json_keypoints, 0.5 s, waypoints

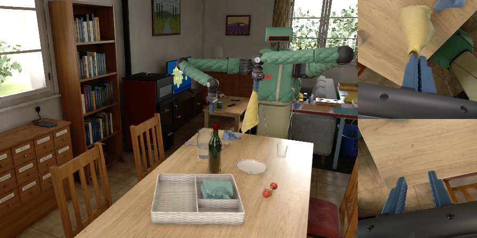R 572 -374 193, 0 0 -100, 100 0 0, 36. L 601 -50 392, 0 0 -100, -90 -45 0, 2. Base. Camera 2655 320 811, -87 -40 -30, -42 91 0
{"right": {"points": [571.7, -374.6, 313.4, 544.2, -374.2, 193.3, 599.8, -374.3, 193.4]}, "left": {"points": [600.7, -50.9, 512.0, 590.7, -55.4, 392.0, 610.4, -45.5, 392.0]}, "base": [0.0, 0.0, 0.000]}

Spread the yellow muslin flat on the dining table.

{"right": {"points": [571.8, -374.3, 313.4, 544.2, -373.9, 193.3, 599.8, -374.0, 193.4]}, "left": {"points": [598.3, -64.8, 498.6, 591.8, -72.0, 378.6, 605.5, -57.4, 378.6]}}
